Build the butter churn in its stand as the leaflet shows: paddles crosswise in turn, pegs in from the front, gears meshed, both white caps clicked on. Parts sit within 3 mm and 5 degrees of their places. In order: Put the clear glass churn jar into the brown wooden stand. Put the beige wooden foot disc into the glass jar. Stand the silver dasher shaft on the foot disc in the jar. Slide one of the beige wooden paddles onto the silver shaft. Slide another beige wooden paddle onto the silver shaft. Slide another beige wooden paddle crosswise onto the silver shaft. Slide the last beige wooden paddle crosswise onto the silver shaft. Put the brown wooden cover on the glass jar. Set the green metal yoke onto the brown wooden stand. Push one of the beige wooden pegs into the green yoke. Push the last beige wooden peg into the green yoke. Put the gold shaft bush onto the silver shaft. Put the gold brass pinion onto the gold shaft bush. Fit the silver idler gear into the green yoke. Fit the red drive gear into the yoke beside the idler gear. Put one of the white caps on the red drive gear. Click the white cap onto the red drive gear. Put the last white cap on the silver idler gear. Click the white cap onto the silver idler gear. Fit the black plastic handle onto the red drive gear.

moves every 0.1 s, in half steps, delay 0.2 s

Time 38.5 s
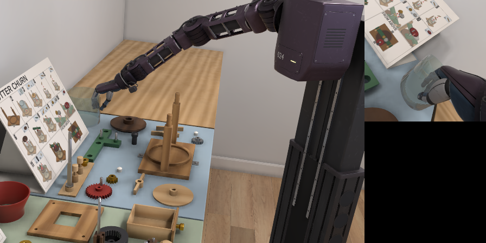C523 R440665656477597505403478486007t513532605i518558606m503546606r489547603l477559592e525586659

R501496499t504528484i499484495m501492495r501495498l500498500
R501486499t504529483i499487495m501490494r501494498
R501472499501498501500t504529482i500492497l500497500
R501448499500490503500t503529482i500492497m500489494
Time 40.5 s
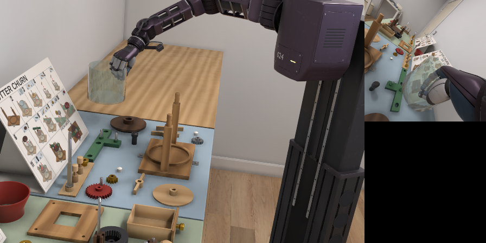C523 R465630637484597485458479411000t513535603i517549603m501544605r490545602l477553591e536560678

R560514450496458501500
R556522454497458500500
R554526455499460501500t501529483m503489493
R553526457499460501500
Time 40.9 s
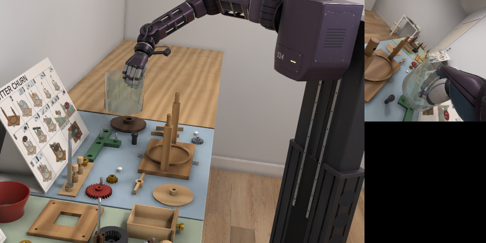C523 R477634626489597480486479403000t514535603i517549603m501544605r490545602l477553591e535561677

R551526455497460500500
R551526458497460500500t500529483i500492498m499490494
R549526461497460500500
R543528464497460500500
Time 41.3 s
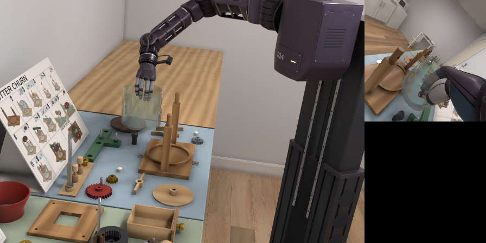C523 R488640617496597478515479403000t514535604i517549603m504545605r490545602l477553591e531563673

R540528467497460500500m503488493
R534530472497462500500
R531530475497462500500
R527530479497466500500
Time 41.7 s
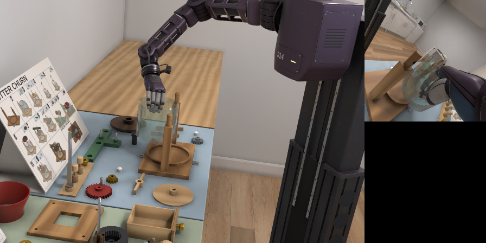C523 R496648611502597477542478412000t513535604i517549604m501544605r490545602l477553591e524567667

R523528483497472500500e475516466
R514522489499480501500
R509514492499490501500
R507506496499496499500
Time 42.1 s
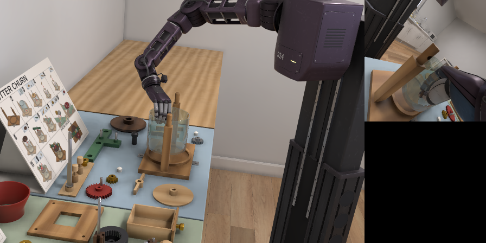C523 R500654607507597478559478422000t513535604i517549604m502544605r490545602l477553591e519570659

hold
R503494500
Rm503487492
hold
R503494500496500499500
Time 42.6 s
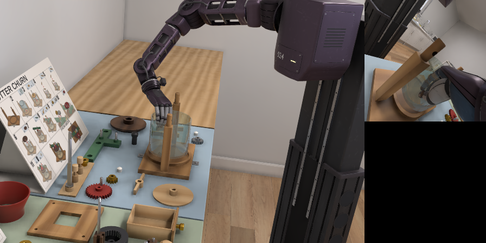C523 R500656607507597478561478424000t513535604i517549604m502544605r490545602l477553591e518571658

hold
hold
hold
hold
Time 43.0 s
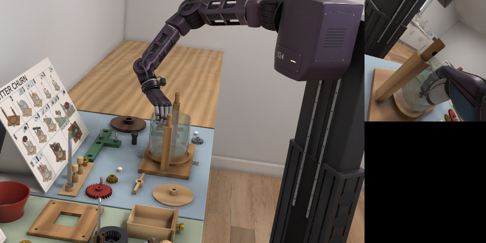C523 R500656607508597477561477424000t513535604i517549604m502544605r490545602l477553591e518571658

hold
R504494499
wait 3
R504496501
R506500503t500529483r500496499
R507502501
R506502500
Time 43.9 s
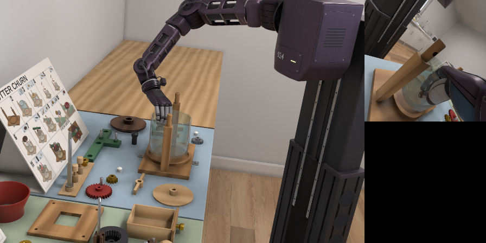C523 R501656607508597477561477424000t513535604i517549604m502544605r490545602l477553591e519571659

R506502500500500500500i501493497m502487491r500497499
R506504503
R506504503
R504504501499500499500t499529483i500494498m501488493r500498499
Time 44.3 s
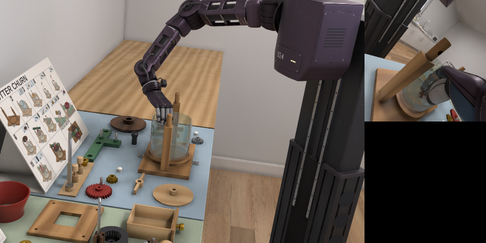C523 R501658608508597478561478424000t513535604i518549603m504545605r489546603l477553591e519572658

R504504499
R503504497
R501504499m504486490
R501504499
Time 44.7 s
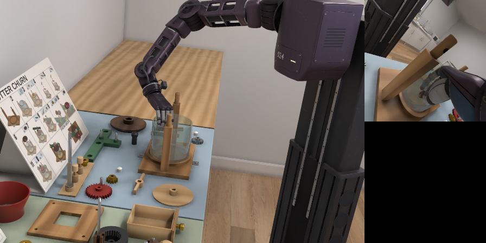C523 R501660608508597479561478423000t512535604i518549604m501544605r488546603l477553591e518573658

R504504499
R504504499m502487492r501497499
R503502500
hold
